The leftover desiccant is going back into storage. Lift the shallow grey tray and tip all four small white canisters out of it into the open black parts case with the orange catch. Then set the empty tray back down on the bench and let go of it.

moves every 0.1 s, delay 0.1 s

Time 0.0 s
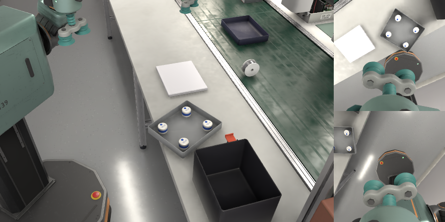C542 R452581401501600500451501413040e379554386 L513601474500600499451499413040e444556496

hold
L500505498500501500500
L501514496500502500500
L503524493500503500500e496504475
L504533491500503500500
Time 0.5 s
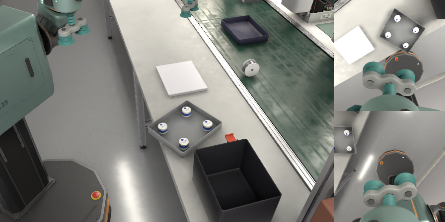C542 R452581401501600500451501413040e379554386 L514606473500600499449499414040e443557490

R500500499 L504540489500504500500
L504545489501505499500
L505547489501506499500
L504549489500506500500
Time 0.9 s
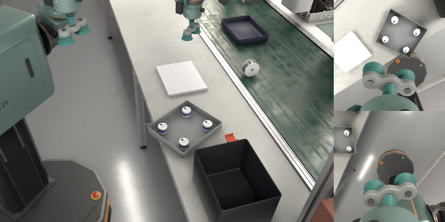C542 R452581401501600500451501413040e379554386 L516625468500600500443500418040e444563474

L504549491500506500500
L503550492500505499500
L503549493500505499500
L502550493500506500500
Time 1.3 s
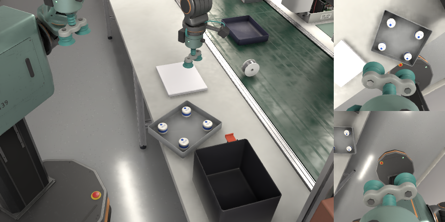C542 R452581401501600500451501413040e379554386 L517645464500600499437500422040e447572463

L502550494500506500500
L502551494500505500500e510520487
L502548496500505499500e510514495
L501543497500505499500e510509500
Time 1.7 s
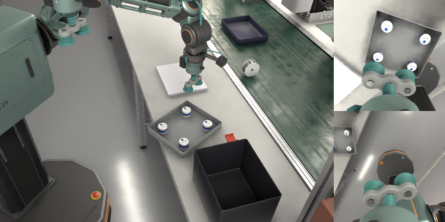C542 R452581401501600500451501413040e379554386 L518666462500600500431499427040e452580458

L500536498e510509500
L500528498500502500500
L500517499
L500508500
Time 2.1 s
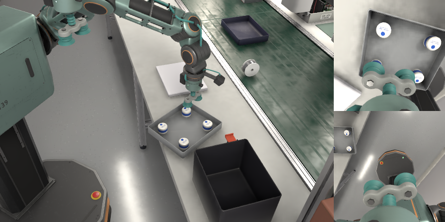C542 R452581401501600500451501413040e379554386 L519679461499600500429499430040e456584458

hold
hold
L500501500
L501511499
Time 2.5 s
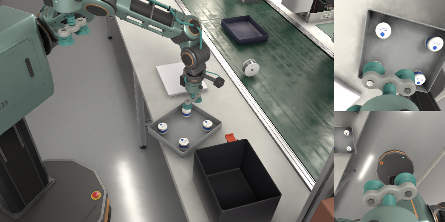C542 R452581401501600500451501413040e379554386 L519679461500600500429500430040e456584457

L501524498
L501538499e513517500
L501545500e516521500
L500541500e514521498
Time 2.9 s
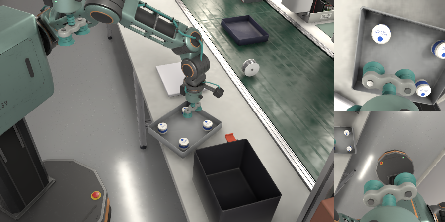C542 R452581401501600500451501413040e379554386 L519693461499600500429499430040e461591457

L500531500500500499460
L500520500
L499512500
L499508500
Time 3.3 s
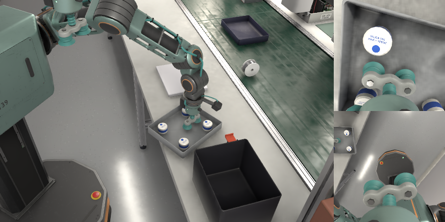C542 R452581401501600500451501413040e379554386 L519703461500600500429500430000e465597456

L500506500
hold
hold
hold
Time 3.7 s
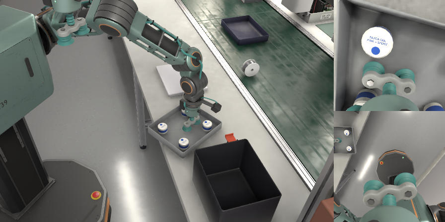C542 R451581401501600500451501413040e379554386 L519704461500600500429500430000e465598456

L500495500
L500487499
L501476499500501500500
L501466497500503500500
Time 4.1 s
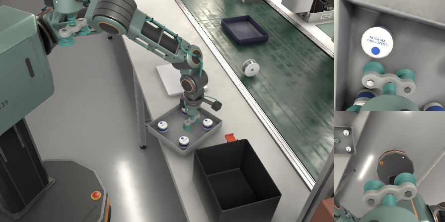C542 R452582401501600500451501413040e379554386 L519699460500600500428500430000e463595456

L502455493500507500500
L503448489500510501500
L504447483500514501500
L504452478500518500500
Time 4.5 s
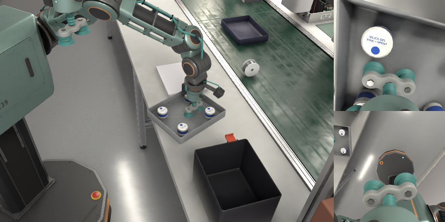C542 R452581401501600500451501413040e379554386 L520680456500600500419500441000e457584458

L504458474500520500500
L504465472500519500500
L504472470500519500500
L503478469500520500500
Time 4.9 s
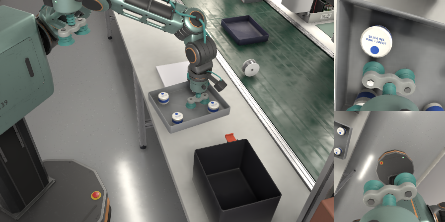C542 R452581401501600500451501413040e379554386 L522664445501600500406501466000e453581458

L503482467500520500500
L503485465500520499500
L502488463500520499500
L501490462499519499500
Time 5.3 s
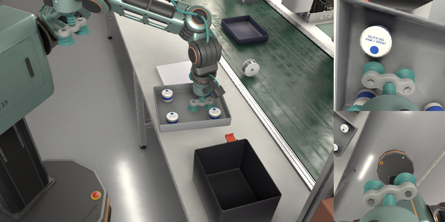C542 R452581401501600500451501413040e379554386 L523658430502600501400502495000e455583457

L501493461499519499500
L501496461499519498500
L500499459499520497500
L499500458499519497500
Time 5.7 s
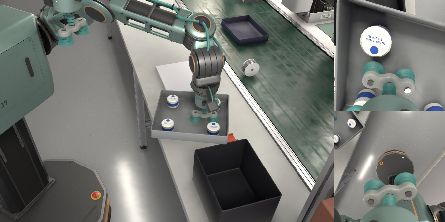C542 R452581401501600500451501413040e379554386 L523656414505600499403505523000e458589455

L499501460498518497500
L499503463498516496500
L499504469498513496500
L499504475498510497500
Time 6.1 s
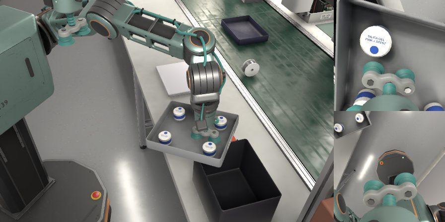C542 R452581401501600500451501413040e379554386 L523657399510599496411511544000e461598452

L500502486
L500500495499502500500
hold
hold
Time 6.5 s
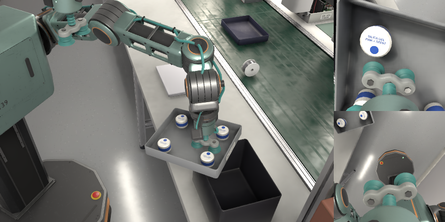C542 R452581401501600500451501413040e379554386 L523657395510599494413512549000e462601451

hold
Le496494500
Le492487500
L500499501e490484500
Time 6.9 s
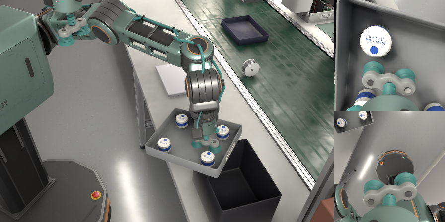C542 R452581401501600500451501413040e379554386 L523657395510599494413512549000e461599451

Le491484501
Le493487502
L501500501e495489503
Le497493503
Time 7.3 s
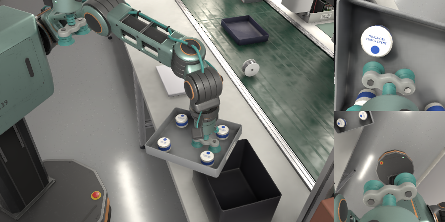C542 R452581401501600500451501413040e379554386 L523657395510599494413512549000e459593452

hold
Le499497502
hold
Le502500502
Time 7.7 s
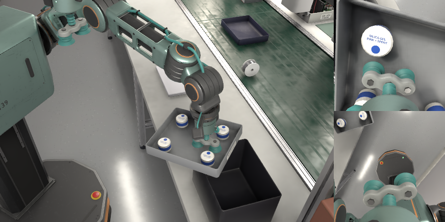C542 R452581401501600500451501413040e379554386 L523657395510599494413512549000e458592453

L500499500501500499500e504505501
Le504507499
Le503509497
L504497497499500497500
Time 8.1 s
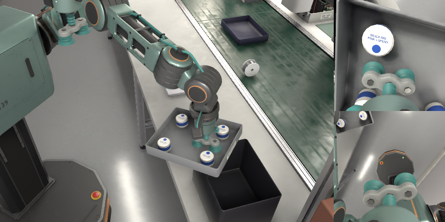C542 R452581401501600500451501413040e379554386 L523657395511599494414513549000e460594453

L512492493496500492500
L519487490493500488500
L523485488491500485500
L525483486491500483500
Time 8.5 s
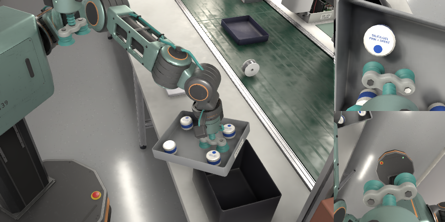C542 R452581401501600500451501413040e379554386 L530653391525596486417529547000e460594454

L525482486491500483500e503500504
L524482486490500483500e504499505
L524482487490500483500
L522482488490500483500
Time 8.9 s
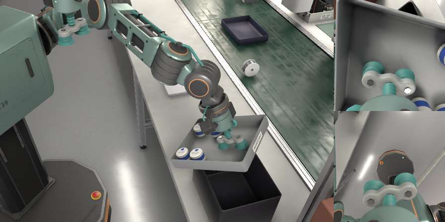C542 R452581401501600500451501413040e379554386 L540646386547584474427554541000e461593455

L521482488490500483500
L519483488490500483500
L518484489491500483500
L517485490491501483500
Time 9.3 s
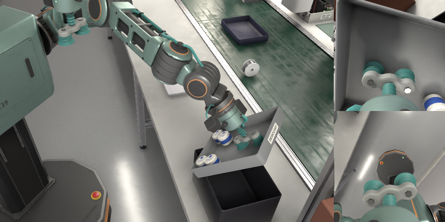C542 R452581401501600500451501413040e379554386 L548639381566566464442575532000e462593456

L515487491490501483500
L513489492490501483500
L512490493490500483500
L509492495490500483500
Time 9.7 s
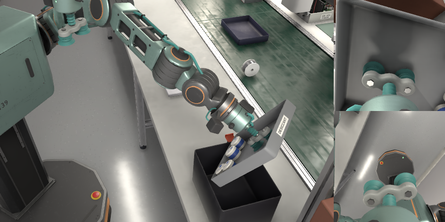C542 R452581401501600500451501413040e379554386 L554634378579543456463590521000e462594457

L505493496490500483500
L500494500491500483500
L494496503491501484500e501497504
L488497506491501484500e501495505
